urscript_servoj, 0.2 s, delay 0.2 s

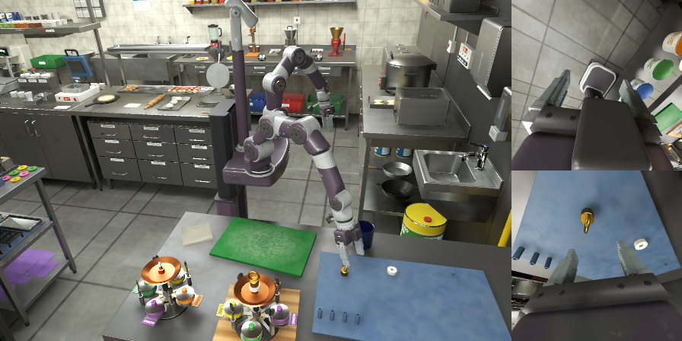R joints 36 37 32 79 -1 11 0, 469 -486 103, 28 -21 -94, 57 82 -1, 73. L joints 46 -1 36 107 20 36 -42, 319 387 233, 18 -11 -98, 32 -93 16, 94. Torso joints 823. Base. Camera 397 -1513 1041, -22 84 -50, 97 23 -5
servoj([0.6267, 0.6496, 0.5580, 1.3862, -0.0251, 0.1928, 0.0052]) # right
rq_move(56) # right
servoj([0.8001, -0.0129, 0.6217, 1.8756, 0.3571, 0.6328, -0.7407]) # left
rq_move(0) # left
set_torso([0.823])
set_base([0.000, 0.000, 0.0000])

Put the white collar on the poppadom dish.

servoj([0.4872, 0.9025, 0.4359, 1.1116, 0.0624, 0.3279, -0.1054]) # right
servoj([0.8010, -0.0147, 0.6223, 1.8772, 0.3576, 0.6320, -0.7423]) # left
set_base([0.000, 0.000, -0.0001])
